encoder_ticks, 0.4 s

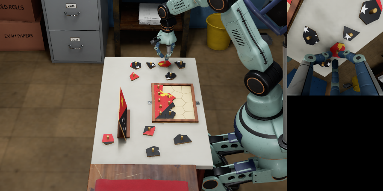R joints 44 18 101 13 52 26, 365 -329 60, 0 1 -100, 22 -98 -1, 18, tips 0 -17 146, 15 9 146, -14 9 146. Torso joints 22. Base. Camera 486 1253 1178, -1 -75 -66, -100 0 1
2551,2256,3194,2192,2639,2344,18,0,-17,146,15,9,146,-14,9,146,22,0,0,2048

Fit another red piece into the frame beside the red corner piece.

2556,2272,3182,2188,2634,2354,19,0,-18,146,16,9,147,-15,9,146,22,0,0,2048
